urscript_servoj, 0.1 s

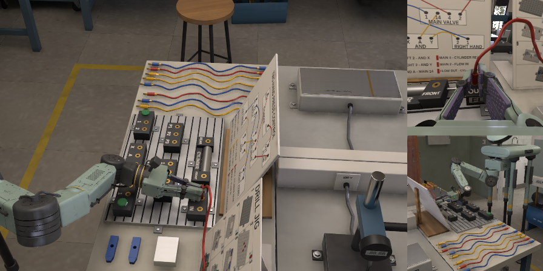R joints 49 114 -106 134 -163 84 116, 802 41 76, 97 -16 -18, -16 -99 2, 12. Torso joints 576. Base. Camera 859 -943 1199, -2 73 -68, 100 2 -2
servoj([0.8533, 1.9961, -1.8503, 2.3314, -2.8507, 1.4667, 2.0231])
rq_move(230)
set_torso([0.576])
set_base([0.000, 0.000, 0.0000])

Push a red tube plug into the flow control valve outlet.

rq_move(209)
